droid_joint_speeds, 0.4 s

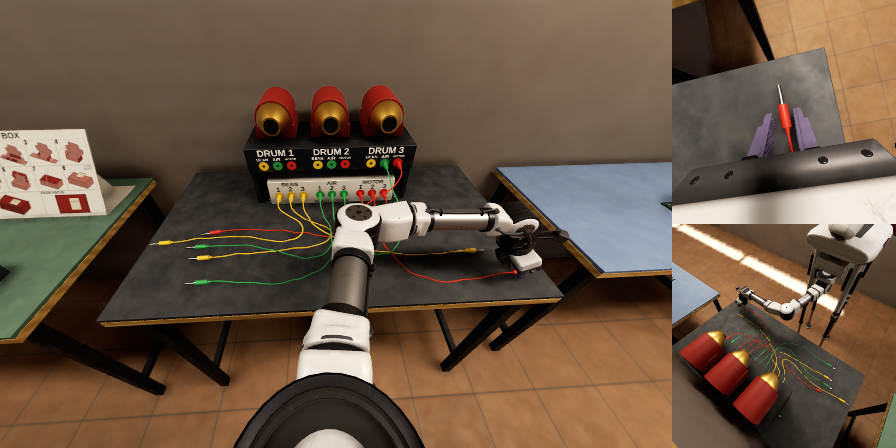R joints 6 85 91 86 -85 -59 -2, 615 -540 821, -1 -49 -87, -100 0 1, 27. Torso joints 582. Base. Head -4 44. Camera 252 -5 1378, 72 -5 -69, -6 -100 0

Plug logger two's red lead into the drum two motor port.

[0.01, -0.01, 0.00, -0.02, 0.01, 0.01, 0.01, 1.00, 0.000, 0.000, 0.000, 0.000, 0.00, 0.00]
